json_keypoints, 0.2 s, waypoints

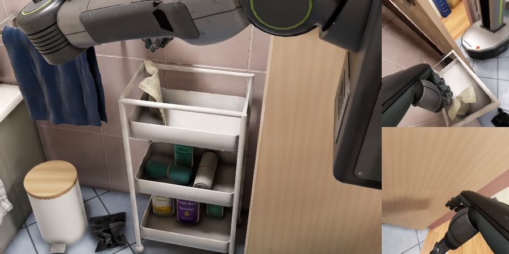R 447 -407 678, 0 0 -100, 100 0 0, 114, tips 18 -13 147, 25 124 148, 5 125 149, -15 125 145, -33 123 122. L 503 612 765, 9 18 -98, -9 98 17, 0, tips 17 -44 149, 29 -58 149, 8 -62 150, -12 -51 67, -26 -49 60. Camera -431 242 1254, 76 22 -61, 28 -96 0
{"right": {"points": [447.6, -406.7, 798.1, 380.2, -406.8, 678.3, 514.4, -406.8, 678.0], "thumb": [17.7, -12.6, 147.0], "index": [25.1, 124.1, 148.4], "middle": [4.7, 124.6, 149.1], "ring": [-14.9, 125.1, 144.7], "little": [-33.4, 122.9, 122.4]}, "left": {"points": [492.4, 590.5, 882.5, 501.9, 622.2, 766.7, 503.7, 602.5, 763.3], "thumb": [17.5, -43.6, 148.8], "index": [28.8, -57.7, 148.9], "middle": [7.7, -62.3, 149.6], "ring": [-11.9, -51.2, 66.7], "little": [-26.0, -49.5, 60.4]}}

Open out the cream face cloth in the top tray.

{"right": {"points": [447.5, -407.0, 798.0, 380.2, -407.0, 678.1, 514.4, -407.0, 677.8]}, "left": {"points": [491.4, 595.4, 882.3, 501.2, 626.5, 766.4, 502.9, 606.9, 763.0], "thumb": [18.7, -56.2, 145.1], "index": [27.0, -52.7, 146.9], "middle": [7.2, -57.2, 147.2], "ring": [-12.2, -50.7, 66.6], "little": [-25.2, -48.7, 61.1]}}
